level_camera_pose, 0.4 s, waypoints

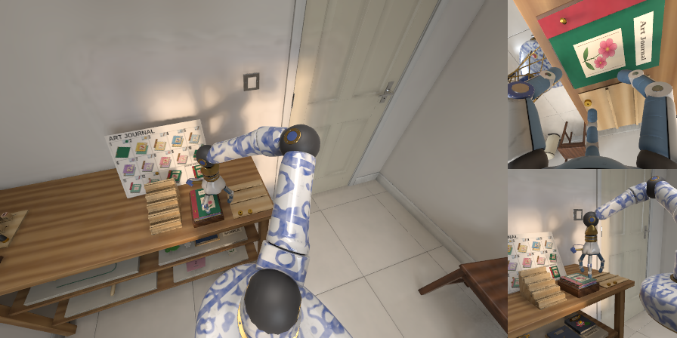R -156 692 517, 0 100 2, 50 -1 87, 90, tips 0 -58 147, 44 25 147, -43 25 147. Base. Camera 1601, 0 70 71, 100 0 0
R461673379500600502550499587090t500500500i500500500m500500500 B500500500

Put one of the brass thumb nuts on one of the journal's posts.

R471677378500600501516499599056t500514499i483490486m517490486 B500499500
